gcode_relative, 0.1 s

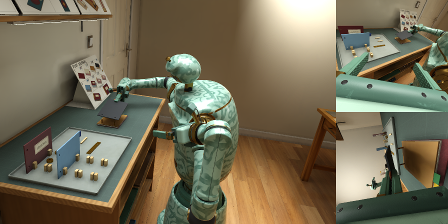R 458 -359 99, 33 91 -24, -2 -25 -97, 3. L 301 307 245, 46 -83 -32, -87 -49 1, 110. Base. Camera 519 1095 632, -23 -90 -37, -97 21 11

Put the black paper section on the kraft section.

T1 G91 G1 X0.4 Y-1.9 Z-1.6 A-0.1 B0.5 C0.1 S0.2
